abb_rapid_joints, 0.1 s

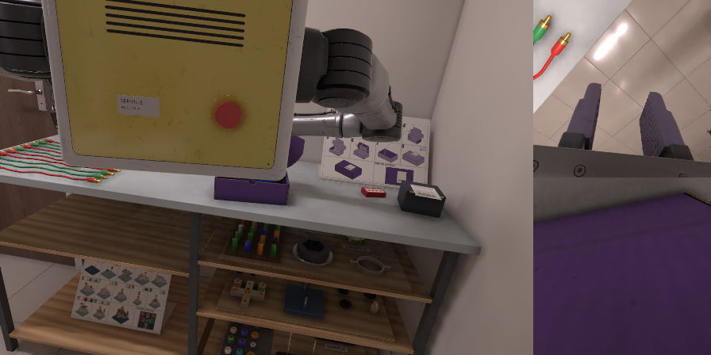R joints 67 41 -90 104 70 -80 68, 480 -182 56, -1 0 -100, -6 -100 0, 74. L joints 94 80 -110 129 83 -67 -17, 372 344 161, 7 -16 -98, -92 -39 0, 40. Torso joints 487. Base. Camera -493 -80 415, 93 -10 -34, -7 -99 10
T_ROB_R: MoveAbsJ [67.1,41.3,-89.9,103.9,69.8,-79.8,67.9], vmax, fine, tool0;
T_ROB_R: g_MoveTo 73.9;
T_ROB_L: MoveAbsJ [93.9,79.5,-110.5,129.4,82.9,-67.0,-17.2], vmax, fine, tool0;
T_ROB_L: g_MoveTo 40.1;
Set_torso [487.2];
Set_base [0.0,0.0,0.0];

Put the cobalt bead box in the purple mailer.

T_ROB_R: MoveAbsJ [65.4,40.3,-91.8,101.3,67.9,-76.6,67.2], vmax, fine, tool0;
T_ROB_R: g_MoveTo 71.5;
T_ROB_L: MoveAbsJ [93.7,79.4,-110.6,129.3,82.7,-66.8,-17.2], vmax, fine, tool0;
Set_torso [489.0];
Set_base [-0.2,0.0,0.0];
